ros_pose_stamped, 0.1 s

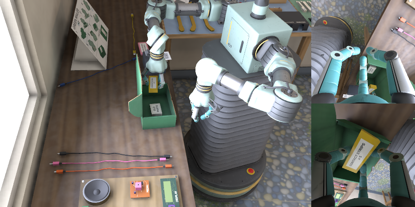R 486 -10 920, 0 0 -100, -95 32 0, 46, tips 0 -38 147, 23 14 145, -24 14 145. L 405 291 969, 0 0 -100, 76 64 0, 17, tips 0 17 147, 14 -8 147, -14 -8 146. Base. Camera 877 1084 1892, -25 -68 -69, -95 31 3
right_pose: {position: {x: 0.4856, y: -0.0095, z: 0.9205}, orientation: {x: 0.585, y: -0.811, z: 0.000, w: 0.003}}
right_gripper: {position: 0.0459}
right_thumb: {thumb_x: 0.0000, thumb_y: -0.0385, thumb_z: 0.1468}
right_index: {index_x: 0.0227, index_y: 0.0140, index_z: 0.1452}
right_middle: {middle_x: -0.0237, middle_y: 0.0143, middle_z: 0.1452}
left_pose: {position: {x: 0.4049, y: 0.2908, z: 0.9689}, orientation: {x: 0.422, y: 0.907, z: 0.000, w: 0.001}}
left_gripper: {position: 0.0166}
left_thumb: {thumb_x: 0.0000, thumb_y: 0.0166, thumb_z: 0.1470}
left_index: {index_x: 0.0141, index_y: -0.0084, index_z: 0.1468}
left_middle: {middle_x: -0.0139, middle_y: -0.0076, middle_z: 0.1464}
base: {forward: 0.0000, left: 0.0000, turn_left: 0.000}

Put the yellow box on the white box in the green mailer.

right_pose: {position: {x: 0.4978, y: 0.0509, z: 0.9074}, orientation: {x: 0.636, y: -0.771, z: 0.000, w: 0.000}}
right_gripper: {position: 0.0306}
right_thumb: {thumb_x: 0.0000, thumb_y: -0.0276, thumb_z: 0.1442}
right_index: {index_x: 0.0209, index_y: 0.0061, index_z: 0.1433}
right_middle: {middle_x: -0.0233, middle_y: 0.0077, middle_z: 0.1441}
left_pose: {position: {x: 0.4049, y: 0.2907, z: 0.9689}, orientation: {x: 0.422, y: 0.907, z: 0.000, w: 0.001}}
left_gripper: {position: 0.0167}
left_thumb: {thumb_x: 0.0000, thumb_y: 0.0164, thumb_z: 0.1469}
left_index: {index_x: 0.0144, index_y: -0.0075, index_z: 0.1469}
left_middle: {middle_x: -0.0141, middle_y: -0.0078, middle_z: 0.1465}
base: {forward: 0.0001, left: -0.0001, turn_left: 0.000}
